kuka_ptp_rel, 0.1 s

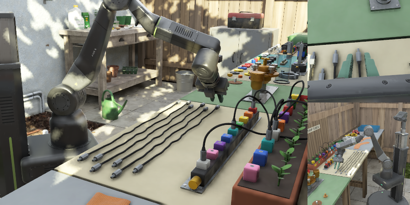R joints 33 36 74 49 63 88, 594 -219 47, 55 44 -71, 62 -78 0, 24. Torso joints 265. Base. Camera -136 -1300 405, 38 88 -28, 92 -39 1

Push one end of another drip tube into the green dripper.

PTP_REL {A1 0.02, A2 0.06, A3 0.04, A4 0.04, A5 -0.05, A6 -0.10}
